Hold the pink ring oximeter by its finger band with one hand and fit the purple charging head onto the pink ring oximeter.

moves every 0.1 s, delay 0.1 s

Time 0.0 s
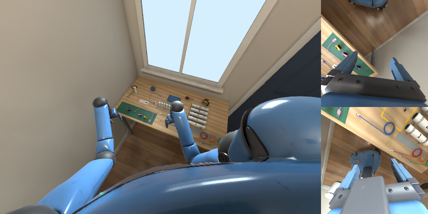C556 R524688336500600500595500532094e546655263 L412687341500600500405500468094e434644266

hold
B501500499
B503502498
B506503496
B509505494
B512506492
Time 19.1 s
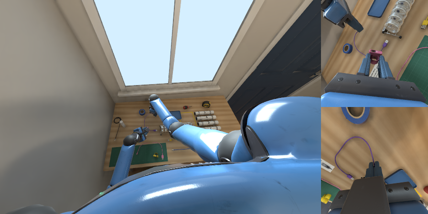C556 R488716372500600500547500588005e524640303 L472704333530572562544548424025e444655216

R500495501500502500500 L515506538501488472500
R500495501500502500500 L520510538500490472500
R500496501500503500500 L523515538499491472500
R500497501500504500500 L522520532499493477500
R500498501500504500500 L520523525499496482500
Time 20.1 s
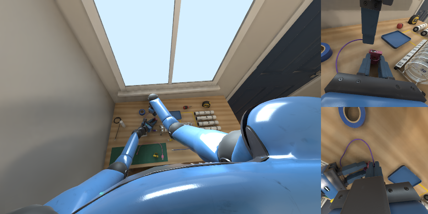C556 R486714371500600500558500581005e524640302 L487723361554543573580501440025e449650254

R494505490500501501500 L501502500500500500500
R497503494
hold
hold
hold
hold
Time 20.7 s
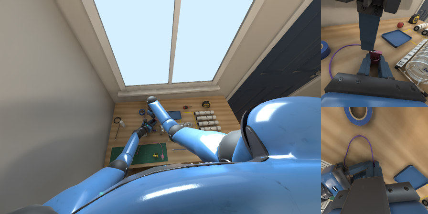C556 R484716367500600500560500580005e524642300 L487724361554542573580500440025e449649257

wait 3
R503502498500501499500
R506504497500502499500
R505505497
R503505498500501500500
hold
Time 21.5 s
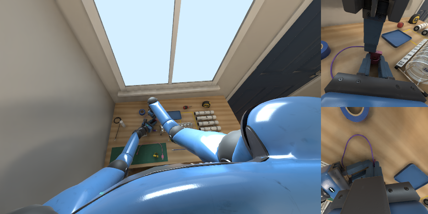C556 R486718367500600500561500579005e525642299 L487724361554542573580500440025e449649257

hold
hold
R501501500
R501502500
R500502500
R500503499
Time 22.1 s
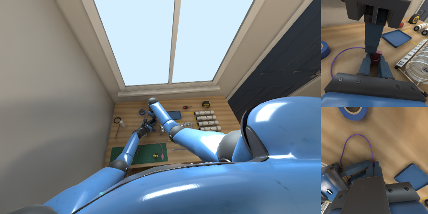C556 R486719367501600500561500579005e525642299 L487724361554542573580500440025e449649257

R500504499
R500505499
hold
hold
R500500500
hold
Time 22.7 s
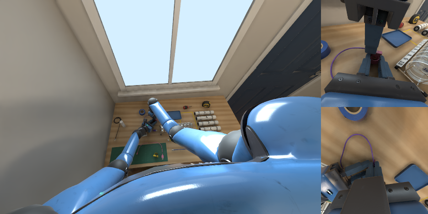C556 R486719367501600500561500579005e524642299 L487724362554543573580500441025e449649257

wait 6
R500500500500500500510
R500502500500500500507
R500504499
hold
R500504500
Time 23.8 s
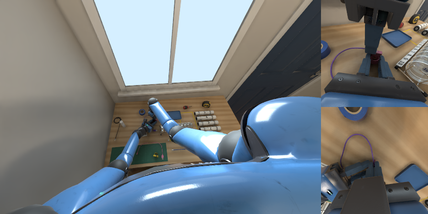C556 R486719367501600500561500579009e524642299 L487724362554543573580500441025e449649257

R500503500 L500500500
hold
hold
R500497499 L500500500500500501520
R500489500
R502478503
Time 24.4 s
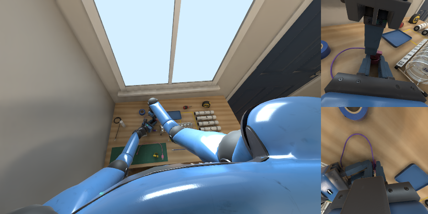C556 R486718366500600500561500579012e525642299 L487724361554543573580500441026e449649256

R506472507501500500518 L500499499
R511472514 L498498496
R515474519 L495496493
R515479519 L492493490
R512486514 L490489487
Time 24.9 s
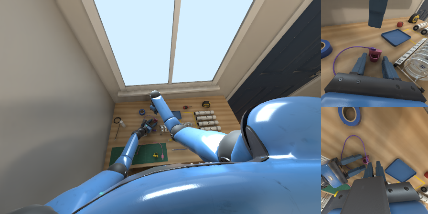C556 R492704373500600501561499579016e526642300 L485723359554543573580500441045e448650253

R506492508 L488486484
L488483484
L490484486
L493488489
L496493494
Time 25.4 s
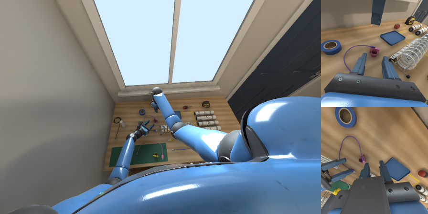C556 R494701376500600501561499579030e527641303 L480715351554543573580500441045e446654238

hold
hold
hold
hold
hold
hold
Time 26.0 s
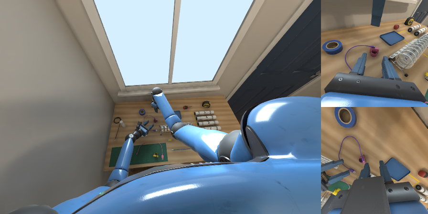C556 R494702376501600501561499579030e527641303 L479714350554543573580500441045e446654235

hold
hold
hold
hold
hold
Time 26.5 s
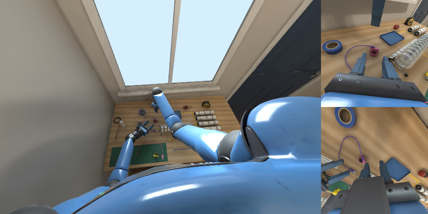C556 R494702376501600501561499579030e527641303 L479714350554543573580500441045e446654235

hold
hold
hold
hold
hold
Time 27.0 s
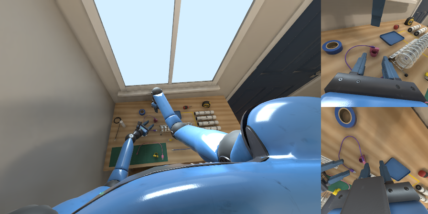C556 R494702376501600501561499579030e527641303 L479714350554543573580500441045e446654235

done
